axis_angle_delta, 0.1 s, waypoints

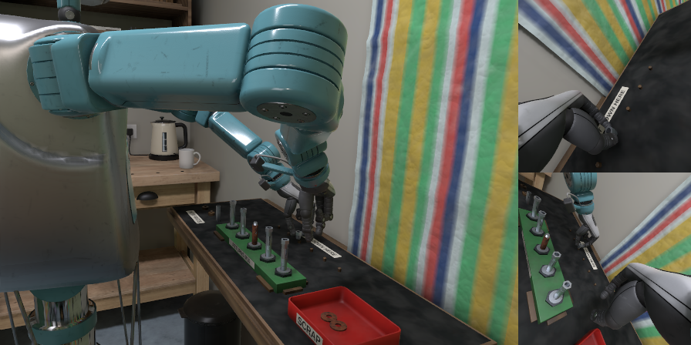R 463 -201 146, 1 0 -100, 87 49 0, 13, tips 15 27 125, 15 67 126, 7 43 74. L 578 37 48, 0 0 -100, -92 39 1, 4, tips 17 -32 124, 16 -58 125, 7 -45 64. Base. Camera 37 -815 422, 43 88 -21, 90 -43 4

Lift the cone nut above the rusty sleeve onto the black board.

right position: 0.0 0.0 0.0; gripper: 1.5; thumb: 0.0 0.0 0.0; index: 0.0 0.0 0.0; middle: 0.0 0.0 0.0
left position: 0.5 0.1 -0.3; rotation: -0.07 -0.15 -0.99 2.2; gripper: 0.0; thumb: 0.0 -1.0 -0.3; index: 0.2 1.0 -0.3; middle: 0.0 -0.1 -0.1
base: 0.0 -0.1 0.0
